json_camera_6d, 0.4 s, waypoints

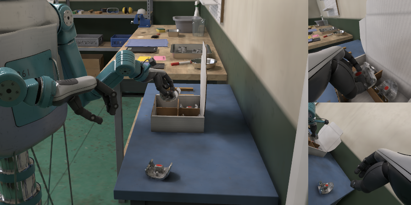R -117 26 795, 50 67 54, 72 -68 17, 19, tips 15 30 125, 21 64 126, 4 64 125. L 66 -33 1275, 62 77 15, -31 42 -85, 3, tips 17 -33 107, 19 -58 109, 7 -44 63. Base. Camera 1400, -1 -94 -34
{"right": {"position": [-0.117, 0.026, 0.795], "rotation": [-0.483, -0.299, 0.823, 0.716, -0.676, 0.174], "gripper": 0.019, "thumb": [0.015, 0.030, 0.125], "index": [0.021, 0.064, 0.126], "middle": [0.004, 0.064, 0.125]}, "left": {"position": [0.066, -0.033, 1.275], "rotation": [0.725, -0.477, -0.497, -0.310, 0.418, -0.854], "gripper": 0.003, "thumb": [0.017, -0.033, 0.107], "index": [0.019, -0.058, 0.109], "middle": [0.007, -0.044, 0.063]}, "base": [0.000, 0.000, 0.000]}

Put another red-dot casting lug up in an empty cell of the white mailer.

{"right": {"position": [-0.117, 0.026, 0.795], "rotation": [-0.483, -0.299, 0.823, 0.716, -0.676, 0.174], "gripper": 0.018, "thumb": [0.015, 0.030, 0.124], "index": [0.021, 0.064, 0.126], "middle": [0.004, 0.064, 0.125]}, "left": {"position": [0.059, -0.028, 1.353], "rotation": [0.908, -0.351, -0.226, -0.100, 0.343, -0.934], "gripper": 0.000, "thumb": [0.020, -0.052, 0.095], "index": [0.022, -0.040, 0.097], "middle": [0.007, -0.045, 0.063]}, "base": [0.000, 0.000, 0.000]}
